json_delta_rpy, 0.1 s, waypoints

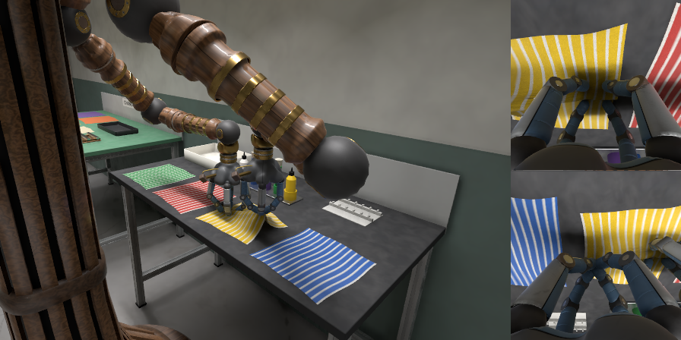R 443 -210 75, 0 1 -100, 71 70 0, 0, tips 0 -10 175, 12 -1 171, -1 3 171, -14 0 173. L 449 -43 19, 1 -1 -100, -70 71 -1, 43, tips 0 30 179, 30 0 179, 0 -33 179, -31 1 179. Base. Camera -211 -835 529, 67 67 -33, 71 -70 2

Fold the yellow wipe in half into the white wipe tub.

{"right": {"position": {"x": 0.2, "y": 0.2, "z": 1.1}, "rotation": {"roll": -0.1, "pitch": -0.1, "yaw": 0.3}, "thumb": {"thumb_x": 0.0, "thumb_y": 19.0, "thumb_z": -14.3}, "index": {"index_x": -24.1, "index_y": 0.8, "index_z": -17.6}, "middle": {"middle_x": 1.0, "middle_y": -26.0, "middle_z": -21.0}, "ring": {"ring_x": 27.7, "ring_y": 0.0, "ring_z": -20.4}}, "left": {"position": {"x": -1.9, "y": -0.1, "z": -2.3}, "rotation": {"roll": 0.5, "pitch": 0.4, "yaw": 0.0}, "grip": 0.20, "thumb": {"thumb_x": 0.0, "thumb_y": -4.0, "thumb_z": 1.0}, "index": {"index_x": -6.0, "index_y": 0.0, "index_z": 0.0}, "middle": {"middle_x": 0.0, "middle_y": 0.4, "middle_z": -1.0}, "ring": {"ring_x": 4.3, "ring_y": -0.9, "ring_z": -0.2}}, "base": {"forward": -0.4, "left": -0.3, "turn_left": 0.0}}
